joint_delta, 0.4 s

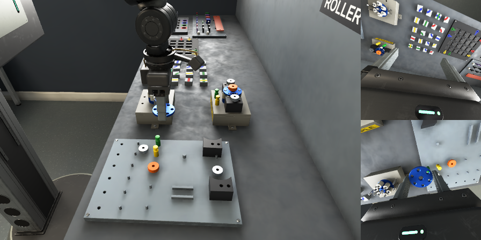R joints 106 18 -115 96 -69 13 -9, 542 -159 108, 0 -1 -100, -8 -100 1, 57. L joints 132 15 -131 76 -74 46 143, 590 229 332, 0 0 -100, 0 100 0, 110. Torso joints 758. Base. Camera 573 -645 449, 2 79 -62, 100 -3 -2

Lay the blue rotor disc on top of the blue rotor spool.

R483375540455488509596490 L499502501502501498502500 T501 B500500500
